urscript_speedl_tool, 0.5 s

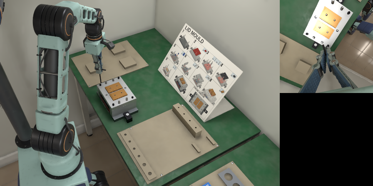R -180 880 972, 1 100 0, -26 0 -97, 4. Base. Camera 1059, 1 73 68, 100 -1 0

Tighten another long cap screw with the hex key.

speedl(in_tool([-0.015, 0.004, 0.000, 0.01, -0.02, -1.90]), a=5)
rq_move(255)
set_base([0.000, 0.000, 0.000])
